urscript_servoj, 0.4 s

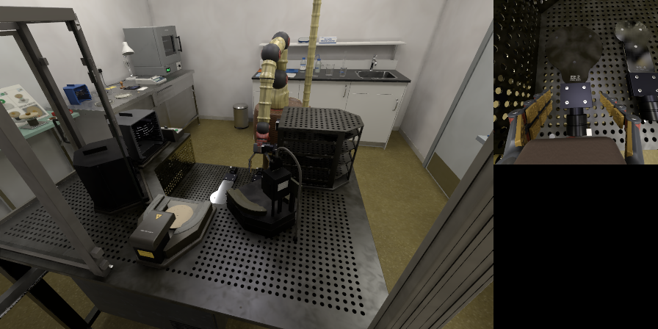R joints -12 -5 95 75 -14 -12 7, 494 111 64, 42 14 -90, 33 -94 1, 104. Torso joints 251. Base. Camera 1482 682 882, -69 -46 -55, -54 84 -4
servoj([-0.2053, -0.0889, 1.6573, 1.3109, -0.2522, -0.2064, 0.1273])
rq_move(55)
set_torso([0.251])
set_base([0.000, 0.000, 0.0000])

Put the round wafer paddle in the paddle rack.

servoj([-0.2086, 0.0445, 1.6780, 1.1742, -0.2209, -0.2246, 0.0997])
set_base([0.000, 0.000, 0.0003])
